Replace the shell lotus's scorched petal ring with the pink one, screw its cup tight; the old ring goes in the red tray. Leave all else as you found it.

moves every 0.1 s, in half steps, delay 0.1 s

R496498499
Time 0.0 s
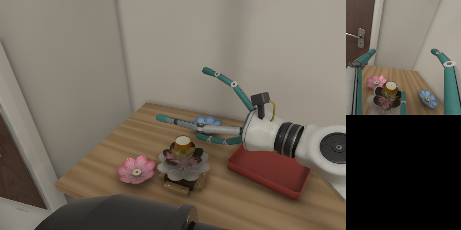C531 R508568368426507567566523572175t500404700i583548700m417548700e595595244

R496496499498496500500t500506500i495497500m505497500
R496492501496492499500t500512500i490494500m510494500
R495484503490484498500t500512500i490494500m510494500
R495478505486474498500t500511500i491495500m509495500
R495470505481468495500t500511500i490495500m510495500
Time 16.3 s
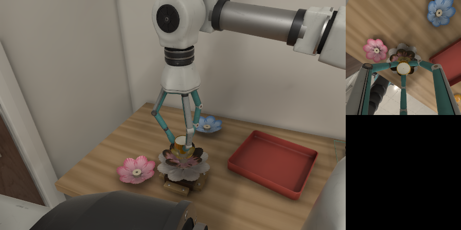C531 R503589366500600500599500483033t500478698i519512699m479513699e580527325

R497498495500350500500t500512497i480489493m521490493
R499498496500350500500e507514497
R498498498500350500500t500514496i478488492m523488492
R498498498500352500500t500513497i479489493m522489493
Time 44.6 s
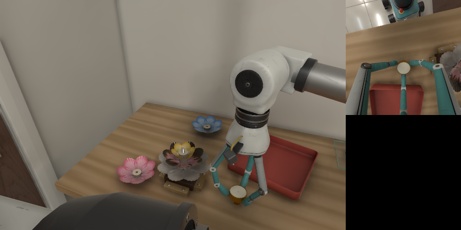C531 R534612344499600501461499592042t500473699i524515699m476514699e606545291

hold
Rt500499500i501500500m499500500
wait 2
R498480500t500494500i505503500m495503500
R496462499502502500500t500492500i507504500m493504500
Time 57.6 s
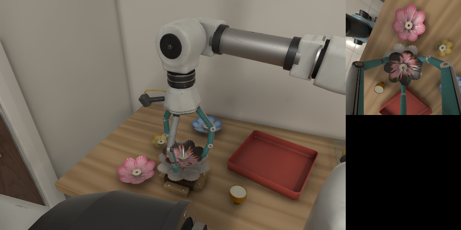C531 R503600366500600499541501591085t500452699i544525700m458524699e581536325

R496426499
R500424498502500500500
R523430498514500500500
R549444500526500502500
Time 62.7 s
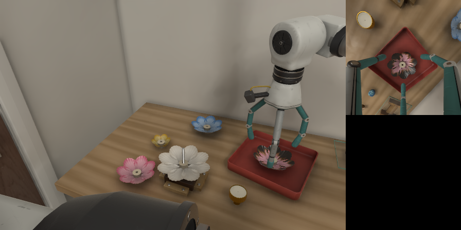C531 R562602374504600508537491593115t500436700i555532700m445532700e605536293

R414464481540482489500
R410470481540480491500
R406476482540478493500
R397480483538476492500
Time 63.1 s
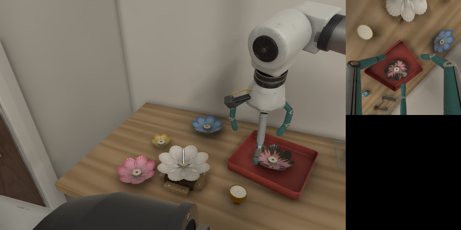C531 R549595373509595531526468591115t500436700i555532700m445532700e606534290

R388484481536474494500
R379488482529470497500e482492535
R371490482523468498500
R369490484512466500500
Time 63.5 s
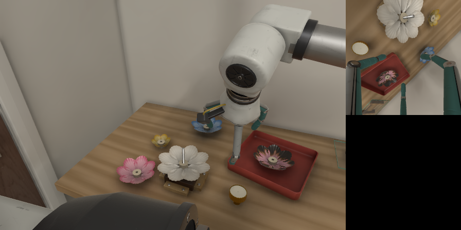C531 R532592372507586550512449585115t500436700i555532700m445532700e605533294

R367492486500466500500
R370492488488466500500
R372494490476468500500
R379496494468472497500
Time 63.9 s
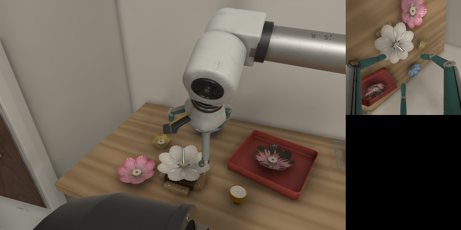C531 R511591370498584554496446584115t500436700i555532700m445532700e597531307

R387498495464474496500
R395502496461476493500
R401504497461478493500
R407510498459480491500
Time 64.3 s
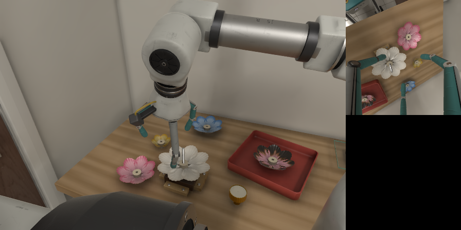C531 R492591368493593536482463591115t500436700i555532700m445532700e583530323

R409516499459482489500
R415524500464484488500
R425532499467484488500
R445534499475488490500
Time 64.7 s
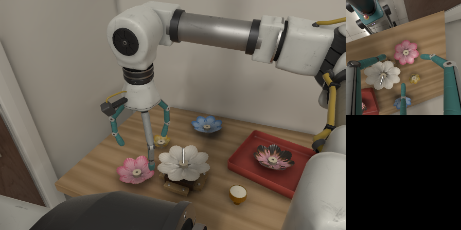C531 R478594367496599513470486595115t500436700i555532700m445532700e566530336

R466534498481490493500
R482524497
R492512499
hold
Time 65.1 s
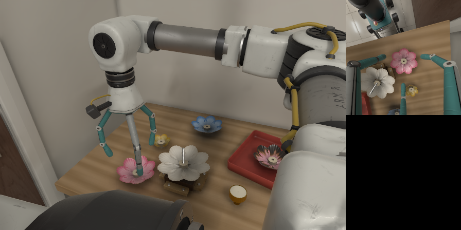C531 R471600366500600500464500593115t500436700i555532700m445532700e556534341

hold
hold
R498512500
R498526498
R498542498
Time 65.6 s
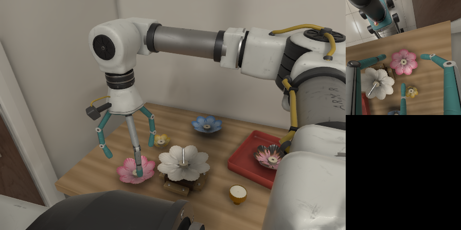C531 R471601366500600500464500593115t500436700i555532700m445532700e556534341

R498552498
R498558498
R498556500
R498546500
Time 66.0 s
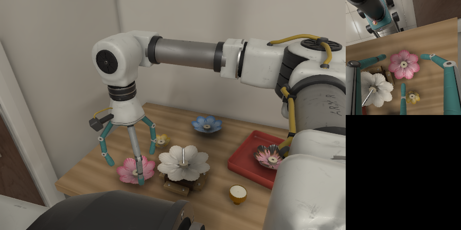C531 R471608366500600500464500593115t500436700i555532700m445532700e556538341

R498534498
hold
R498508498
hold
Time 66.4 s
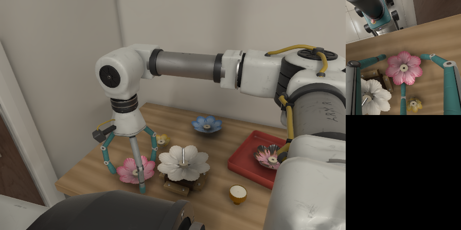C531 R471615366500600500464500593115t500436700i555532700m445532700e556542341

Rt500503500i498499500m502499500
Rt500508500i493497500m507496500
Rt500512500i490495500m510494500
Rt500512500i490495500m510494500
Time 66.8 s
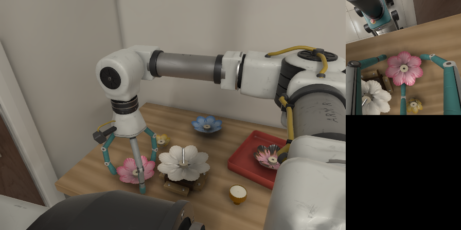C531 R471615366500600500464500593109t500440700i553530700m447531700e556542341

Rt500505500i491494500m509495500
Ri498499500m502499500
Rt500502500m501500500
hold
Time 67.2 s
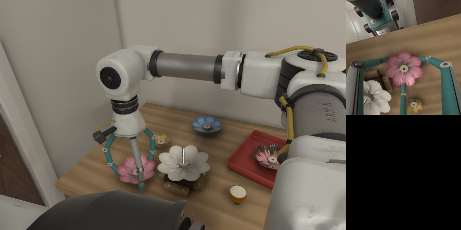C531 R471615366500600500464500593088t500449700i543525700m457525700e556542341

Ri500499500m500499500
Rt500501500
Ri499499500
hold
hold
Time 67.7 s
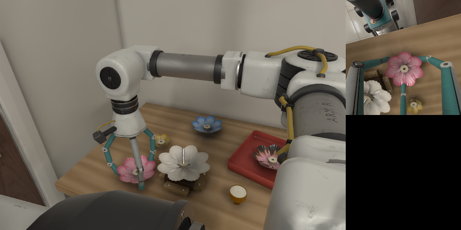C531 R471615366500600500464500593088t500450700i544526700m457525700e556542341

R490492498
R486484500
R484462499e489474504
R488440500502502500500
R496416497510504504500
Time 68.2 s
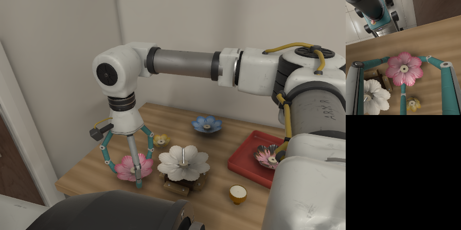C531 R469612366500600500464500593088t500450700i544526700m456525700e555541342

R505402493519506507500
R528400491529508511500
R553406489533512512500
R581422489527514509500
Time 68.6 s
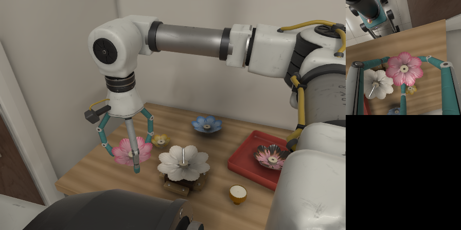C531 R471597366496599511467488594088t500450700i544526700m456525700e559532340

R601436491515516505500
R610452494498518498500
R612464499481518493500
R599480501471514491500
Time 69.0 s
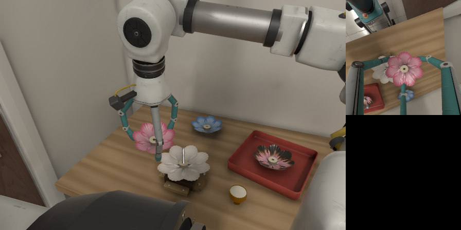C531 R487587365495598519476480595088t500450700i544526700m456525700e574527330

R585494502469512491500
R559510502475508494500
R535518500481506495500
R514518498
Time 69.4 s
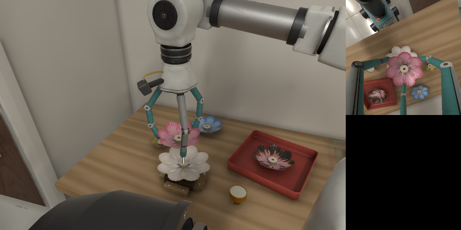C531 R501587365499600503482496598088t500450700i544526700m456525700e580528325

R504510499
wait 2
Ri499499500
hold
R496500499
R496502499
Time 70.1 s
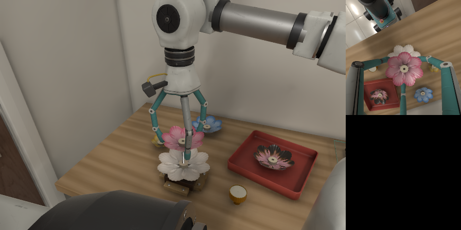C531 R503589365500600500483500599088t500450700i544526700m456525700e580529325

R496508499500498498500
R496512499
R496520499
R496532499
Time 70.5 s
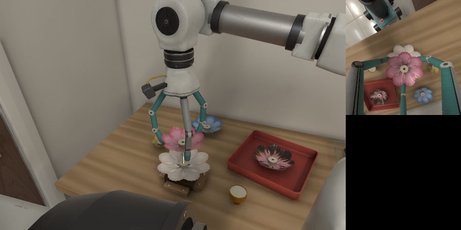C531 R503590365501600500482500598088t500450700i544526700m456525700e580529325

R498542498
R498550498
R498548498m501500500
R498540500
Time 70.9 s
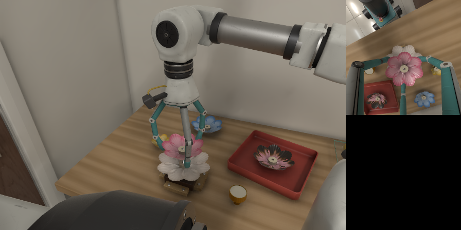C531 R503596365501600500482500598088t500450700i544526700m456525700e580533325

R498526500i500499500
Rt500499500i499500500m500499500
R498506498i501501500m499500500
Rt500498500i502501500m498501500
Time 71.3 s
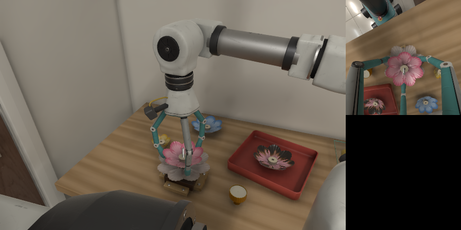C531 R503602365501600500482500598088t500450700i544525700m457525700e581536325

Rt500498500i503501500m497502500
Rt500497500i503502500m497502500
Rt500492500i507504500m493504500
Rt500487500i511506500m490506500
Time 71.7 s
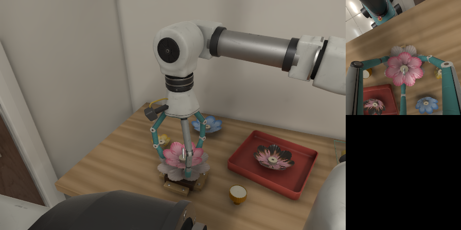C531 R503603365501600500482500598095t500446700i547527700m453527700e581536325

Rt500490500i508505500
Rm495503500
hold
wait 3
R496486499e505488497
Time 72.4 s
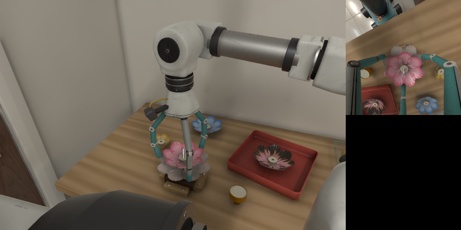C531 R503603365501600500482500598117t500435700i556533700m443533700e581536325

R496472499t500502500i499499500m502499500
R496448499t500508500i494496500m507496500
R496434501502502500500t500512500i491494500m510494500
R490424512512508502500t500512500i491494500m510494500
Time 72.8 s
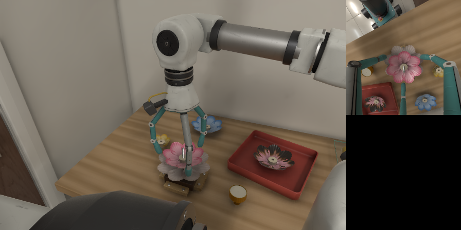C531 R503598365501600500482500598107t500441700i553530700m448530700e581533325

R481430529523516506500t500512500i490494500m510494500
R471450550533524508500t500512500i490494500m510494500
R462474567535528510500t500505500i490495500m509495500
R456494580531534511500t500505500i495498500m504498500
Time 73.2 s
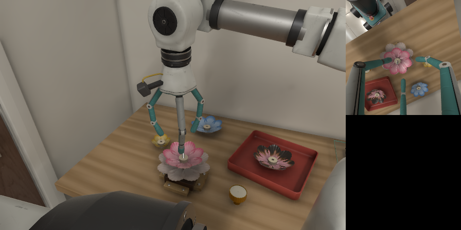C531 R500588371499599513491487599077t500457700i540523700m461522700e580528325

R452510591524538514500m502499500
R449524597510540514500i499499499
R451538599498540512500m501499500
R454550592485538506500i499499500
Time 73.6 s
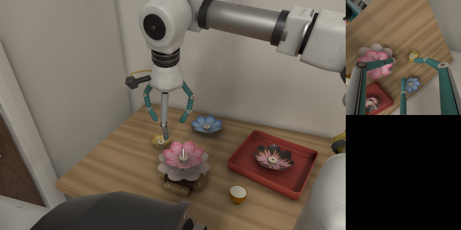C531 R492590386496597524513477596069t500460700i536521699m464521700e575528329

R460562578475536502500
R470566558470530499500
R479568539470526497500
R488560522476520496500
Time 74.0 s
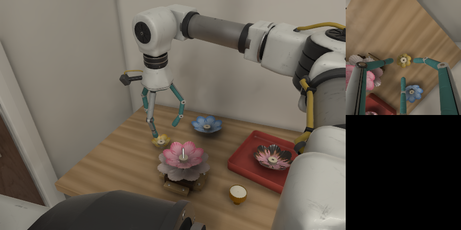C531 R487600398498599510532491594068t500460700i535520700m464520700e562533338

R494548511482514497500
R497530504
R498514502496504499500
hold
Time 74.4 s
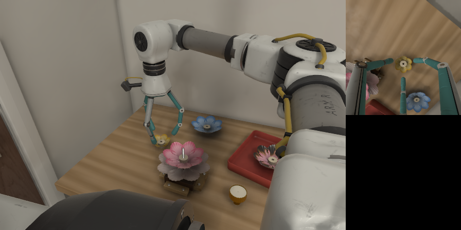C531 R486607400500600500539500592068t500460700i535520700m464520700e554538342

hold
hold
R498510498
R498522498
R500530498
